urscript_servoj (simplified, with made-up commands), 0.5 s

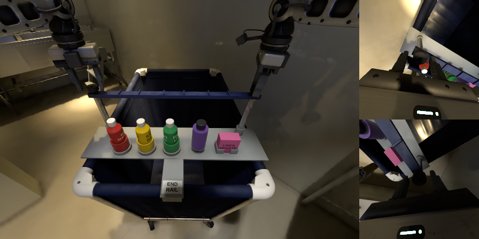R joints 117 35 -118 71 -65 87 139, 537 -250 253, 0 0 -100, 95 -32 0, 54. L joints 108 40 -102 67 -77 96 -139, 546 290 258, 0 1 -100, 26 -97 -1, 54. Torso joints 458. Base. Head 0 42. Camera 124 0 488, 74 0 -67, 0 -100 0
right: servoj([2.0462, 0.6116, -2.0611, 1.2452, -1.1416, 1.5173, 2.4266])
right: rq_move(129)
left: servoj([1.8902, 0.6915, -1.7772, 1.1620, -1.3514, 1.6747, -2.4280])
left: rq_move(129)
set_torso([0.458])
set_base([0.000, 0.000, 0.0000])
set_head([-0.0014, 0.7328])

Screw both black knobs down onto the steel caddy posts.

right: servoj([1.9814, 0.6362, -1.9382, 1.2408, -1.2208, 1.5788, 1.3770])
left: servoj([1.9251, 0.6828, -1.8376, 1.1581, -1.3095, 1.6515, -1.3634])
set_torso([0.457])
set_base([0.000, 0.000, -0.0001])
